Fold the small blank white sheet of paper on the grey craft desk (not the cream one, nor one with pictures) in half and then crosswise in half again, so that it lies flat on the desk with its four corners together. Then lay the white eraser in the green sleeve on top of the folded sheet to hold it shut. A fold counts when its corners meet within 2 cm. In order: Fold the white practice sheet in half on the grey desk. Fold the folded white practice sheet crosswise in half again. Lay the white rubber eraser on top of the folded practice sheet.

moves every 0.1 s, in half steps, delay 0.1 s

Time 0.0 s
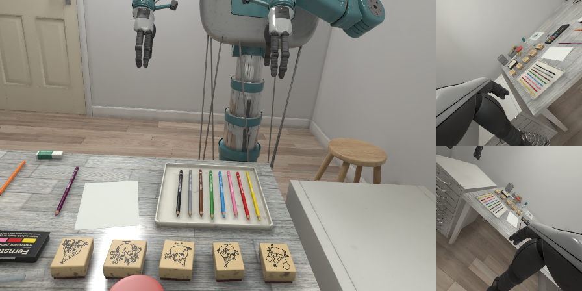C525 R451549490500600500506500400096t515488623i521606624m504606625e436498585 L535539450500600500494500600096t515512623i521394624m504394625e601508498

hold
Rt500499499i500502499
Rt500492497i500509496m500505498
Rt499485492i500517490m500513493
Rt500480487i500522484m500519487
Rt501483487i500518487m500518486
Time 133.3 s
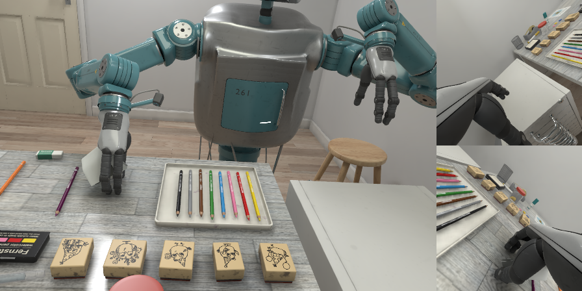C525 R455592394500600497506497400075t515503625i522593627m504593627e413564477 L590554428500600500494500600096t515512623i521394624m504394625e647546465

Rt501473492m500517496
Rt501483493
R500500500t500496498
Rt499504502
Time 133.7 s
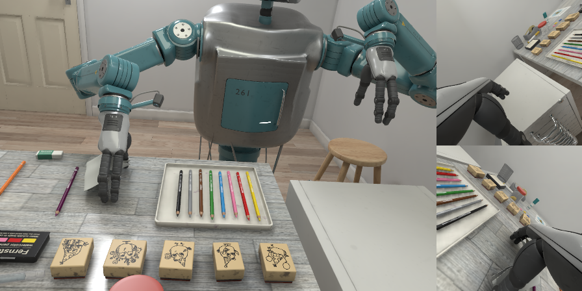C525 R455592394500600497506497400096t516477618i522609622m504610623e413564477 L590554428500600500494500600096t515512623i521394624m504394625e647546465

Rt499504501i499498501
R500502500t500513503i499490504m500494502
Rt500516504i499486505m500491503
Rt500511503i500491503m500494502
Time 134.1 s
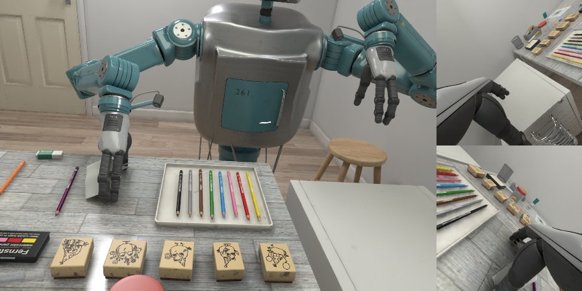C525 R455593394500600497506497400096t515489622i521602625m504605624e413564477 L590554428500600500494500600096t515512623i521394624m504394625e647546465

Rt500505502i500495501m500495501
Rt500500501i501500500m500498501
Rt500498500i500502500m500499500
R500504500t500497500
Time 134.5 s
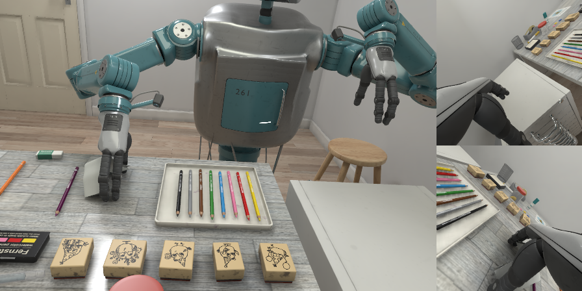C525 R455592394500600497506497400092t515492623i521597627m504601626e413564477 L590554428500600500494500600096t515512623i521394624m504394625e647546465

Ri500502500
Rt500502501i500496499m500495500
Rt500502501i500497499
hold
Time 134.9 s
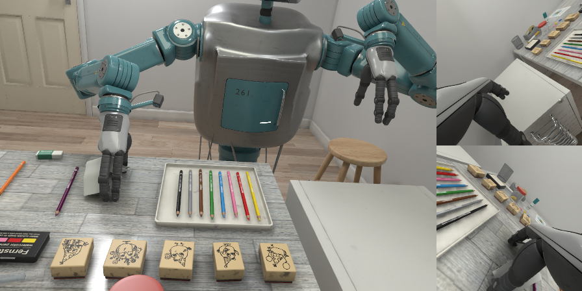C525 R455592394500600497506497400091t515491624i521595626m504599625e413564477 L590554428500600500494500600096t515512623i521394624m504394625e647546465

Rt500502501i500499500m500497500
hold
hold
hold
Rt500498499i500504498m500503499
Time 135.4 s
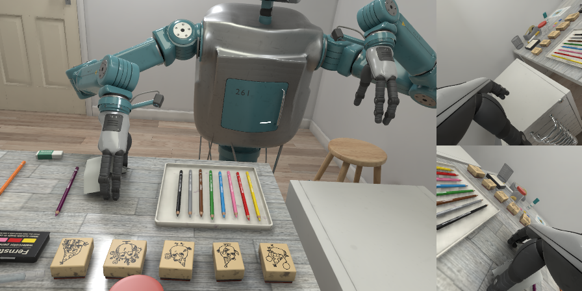C525 R455592394500600497506497400089t515492624i521594626m504596625e413564477 L590554428500600500494500600096t515512623i521394624m504394625e648546465

R500504500t500491497i500514495m500512497
Rt501484492i500523491m500521493
R500504500t501484491i500521491m500520492
Rt501487491
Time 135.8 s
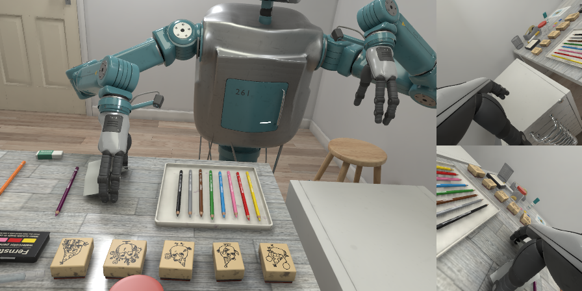C525 R456593394500600497506497400096t516478618i521615618m504615619e413564477 L590554428500600500494500600096t515512623i521394624m504394625e648546465

Rt499494495
Rt499499499
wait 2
R500502500
R500504500
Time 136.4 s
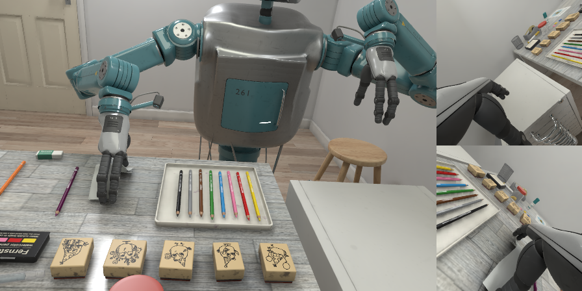C525 R456593394500600497506497400096t515474615i521620615m504620616e413564477 L590554428500600500494500600096t515512623i521394624m504394625e647546465

R500504500
R500504500
R500504500
R500504500
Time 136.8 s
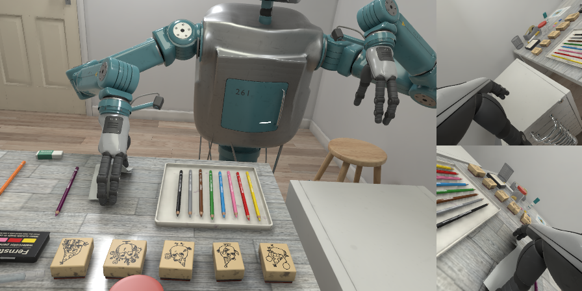C525 R456594394500600497506497400096t515474615i521620615m504620616e413565477 L590554428500600500494500600096t515512623i521394624m504394625e647546465

hold
hold
R500494500t500501501i500499501m500500501
R500488500t500505504i500494505m500494505
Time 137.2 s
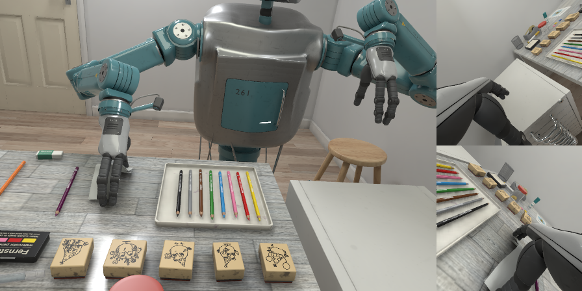C525 R455594394500600497506497400096t515474615i521620615m504620616e413565477 L590554428500600500494500600096t515512623i521394624m504394625e647546465

R500484500t500512508i500488508m500488508
R500484500i500487508m500487508
R497484499500504500500i500485506m500487504
R495486499502506499500t500508503i500485503m500487502
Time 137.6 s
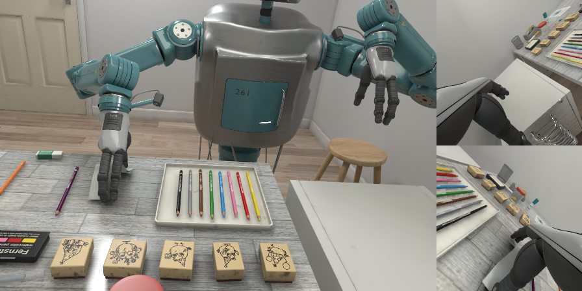C525 R455591394500600497506497400096t515484622i521609623m504609625e413564477 L590554428500600500494500600096t515512623i521394624m504394625e647546465

R495490499502508499500t500512502i500488501m500488500
R495494499503510501500t500512502i500497499m500495500
R495494499501510502500t500507501i500499499m500496500
R495494499501510502500t500501500m500499500
